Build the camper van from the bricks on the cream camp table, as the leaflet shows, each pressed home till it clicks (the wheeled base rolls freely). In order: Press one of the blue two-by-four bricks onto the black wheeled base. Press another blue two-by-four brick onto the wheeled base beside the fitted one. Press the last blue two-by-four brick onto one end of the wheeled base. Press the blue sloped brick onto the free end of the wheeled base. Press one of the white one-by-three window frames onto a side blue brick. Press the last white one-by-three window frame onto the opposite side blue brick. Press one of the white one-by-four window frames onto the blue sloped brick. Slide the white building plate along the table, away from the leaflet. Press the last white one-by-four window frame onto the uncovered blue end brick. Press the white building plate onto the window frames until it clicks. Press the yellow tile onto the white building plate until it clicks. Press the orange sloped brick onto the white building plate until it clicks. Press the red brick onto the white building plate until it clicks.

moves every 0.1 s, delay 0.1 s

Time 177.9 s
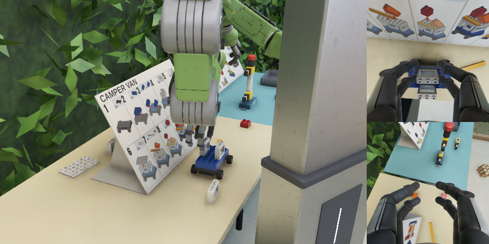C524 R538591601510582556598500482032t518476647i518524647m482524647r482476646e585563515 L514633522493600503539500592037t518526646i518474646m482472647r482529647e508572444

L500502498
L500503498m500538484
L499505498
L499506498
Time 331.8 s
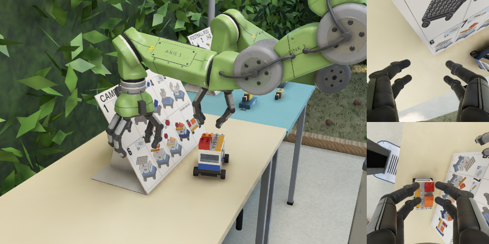C524 R522607505482598491403483517035t519474646i518525647m482525647r482475647e601578517 L472615479500600502584499555071t518543646i518457645m482457645r482543645e541553443

R538497521509502514500t500483500i500518500m500518500r500482500
R535500519508501512500t500487500i500514500m500514500r500486500
R528500515507501509500t500492500m500509500
R518501510505501506500
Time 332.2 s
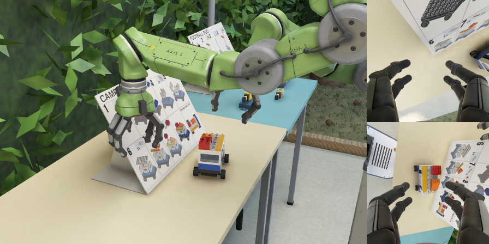C524 R536605514463593503408463515075t519454646i518545647m482545647r482455647e627578519 L472615479499600502584499555071t518543646i518457645m482457645r482543645e541553443

R510500505503501504500
R505500502
hold
hold
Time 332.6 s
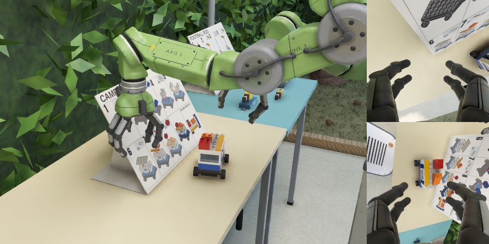C524 R540605516459591507410458515079t519452646i518547647m482548647r482453647e637576521 L472615479499600502584500555071t518543646i518457645m482457645r482543645e541553443

R498500498499500499500t500506500i500496500m500495500r500504500
R495500497498500498500
R491500495498500497500t500505500i500496500m500495500r500504500
R488501494497500495500t500505500i500495500m500495500r500504500
